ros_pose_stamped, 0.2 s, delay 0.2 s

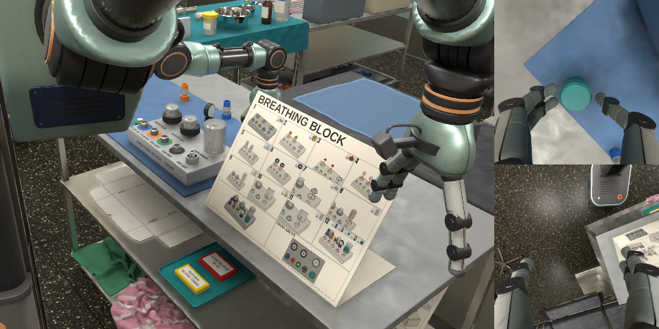R 410 -385 363, 0 0 -100, 0 100 0, 126, tips 0 -75 146, 12 74 147, -12 74 147. L 567 451 45, 0 0 -100, -94 34 0, 56, tips 0 37 145, 12 -36 146, -12 -36 147. Base. Camera 21 -787 736, 32 80 -51, 94 -34 6
right_pose: {position: {x: 0.4105, y: -0.3851, z: 0.3626}, orientation: {x: 0.000, y: -1.000, z: 0.000, w: 0.001}}
right_gripper: {position: 0.1261}
right_thumb: {thumb_x: 0.0000, thumb_y: -0.0749, thumb_z: 0.1456}
right_index: {index_x: 0.0115, index_y: 0.0737, index_z: 0.1467}
right_middle: {middle_x: -0.0115, middle_y: 0.0737, middle_z: 0.1467}
left_pose: {position: {x: 0.5669, y: 0.4509, z: 0.0452}, orientation: {x: -0.576, y: 0.818, z: 0.001, w: 0.000}}
left_gripper: {position: 0.0558}
left_thumb: {thumb_x: 0.0000, thumb_y: 0.0371, thumb_z: 0.1454}
left_index: {index_x: 0.0115, index_y: -0.0359, index_z: 0.1464}
left_middle: {middle_x: -0.0115, middle_y: -0.0359, middle_z: 0.1465}
base: {forward: 0.0000, left: 0.0000, turn_left: 0.000}

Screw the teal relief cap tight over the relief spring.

right_pose: {position: {x: 0.4105, y: -0.3850, z: 0.3626}, orientation: {x: 0.000, y: -1.000, z: 0.000, w: 0.001}}
right_index: {index_x: 0.0115, index_y: 0.0736, index_z: 0.1468}
right_middle: {middle_x: -0.0115, middle_y: 0.0736, middle_z: 0.1468}
left_pose: {position: {x: 0.5673, y: 0.4507, z: 0.0424}, orientation: {x: -0.576, y: 0.818, z: 0.000, w: 0.001}}
left_gripper: {position: 0.0409}
left_thumb: {thumb_x: 0.0000, thumb_y: 0.0290, thumb_z: 0.1454}
left_index: {index_x: 0.0115, index_y: -0.0279, index_z: 0.1464}
left_middle: {middle_x: -0.0115, middle_y: -0.0280, middle_z: 0.1466}
base: {forward: 0.0002, left: -0.0001, turn_left: 0.000}
